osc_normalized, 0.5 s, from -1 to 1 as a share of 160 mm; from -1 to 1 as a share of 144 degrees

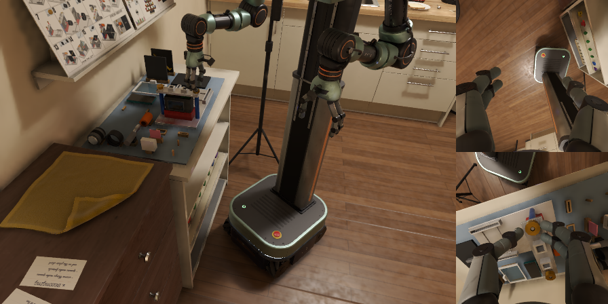R 310 -278 176, 0 0 -100, 93 38 0, 27, tips 0 -22 145, 12 21 146, -12 22 146. L 252 252 254, 0 0 -100, 0 -100 0, 100, tips 0 60 146, 12 -58 147, -12 -58 147. Base. Camera 992 671 789, -52 -57 -63, -75 66 2

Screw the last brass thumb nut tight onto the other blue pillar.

[0.010, -0.007, -0.001, 0.001, 0.000, 0.425, 0.58, 0.000, 0.000, 0.000, 0.000, 0.000, 0.000, 0.000, 0.000, 0.000, 0.000, 0.000, 0.000, 0.000, 0.000, 0.000, -0.59, 0.000, 0.000, 0.000, 0.000, 0.000, 0.000, 0.000, 0.000, 0.000, 0.000, 0.000, 0.000]
